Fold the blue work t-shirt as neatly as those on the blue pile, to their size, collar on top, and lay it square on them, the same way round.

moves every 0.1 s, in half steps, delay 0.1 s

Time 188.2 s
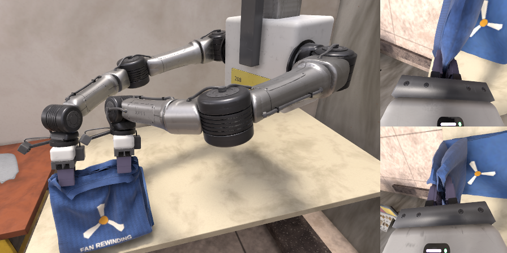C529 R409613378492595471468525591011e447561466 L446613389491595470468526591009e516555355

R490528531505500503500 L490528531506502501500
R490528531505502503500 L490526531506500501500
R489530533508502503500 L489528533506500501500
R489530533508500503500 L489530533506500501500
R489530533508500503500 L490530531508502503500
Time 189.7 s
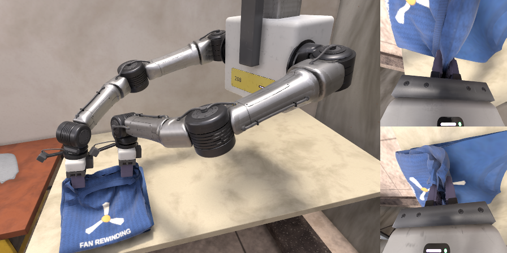C529 R402635401486598488470507595011e443568477 L439635412486598487470508595009e509570370

R492524524505500503500 L492524524505502503500
R492522524505500503500 L492522524505502503500
R492520521506500501500 L492520521
R493520519506502501500 L493520519506500501500
R494520517 L493520519
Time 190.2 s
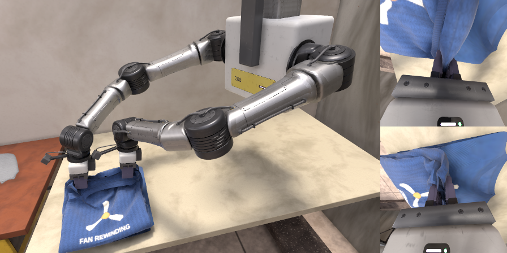C529 R400641406484598493471503596011e443571479 L437641417484598491471504596009e509575375

R496520518503500502500 L496520518506500501500
R494518517504500500500 L497518517
R494516517506500501500 L495516516503500502500
R494514513 L494514513503500502500
R496508510 L496508510
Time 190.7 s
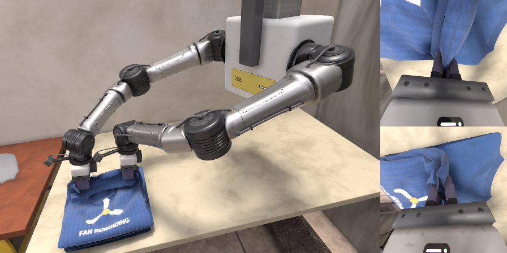C529 R398646411483598496471499596011e443573481 L435646422483598495471500596009e508580380

hold
L500500500502500501500
hold
hold
hold
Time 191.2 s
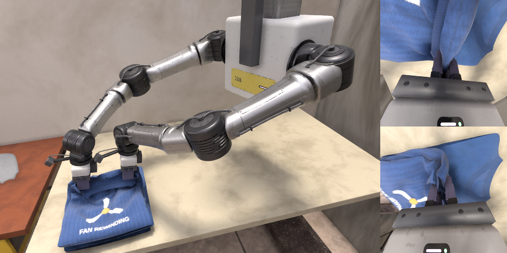C529 R398647412483598496471499596011e443574481 L435647422483598496471499596009e508580380

R500500500
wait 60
L499500502503500499500
R499500506502500501500 L499500506504502500500
R496502510504502500500 L497500512504502500500
R496502514 L498500515504500500500
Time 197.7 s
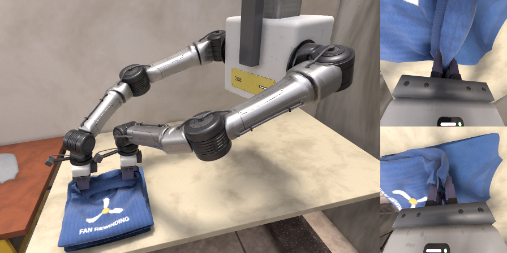C529 R398647412483598497472498596011e443574481 L435647423483598497472498596009e508580380

R495502516503500502500 L496500518504500500500
R494504520503500502500 L496502518504500500500
R493504522504500500500 L493504522504502500500e495498516
R493506522504500500500 L493506522503502502500
R494506520503500502500 L492504521503500502500
